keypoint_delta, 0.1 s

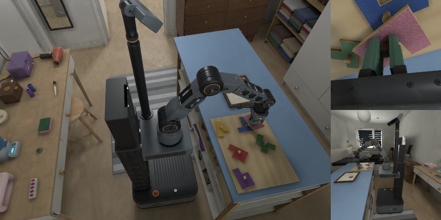R 455 987 640, -1 100 -1, 10 2 100, 13. Base. Camera 1070, -3 81 59, 100 3 0

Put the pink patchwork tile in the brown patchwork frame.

R494501549509500515494499488
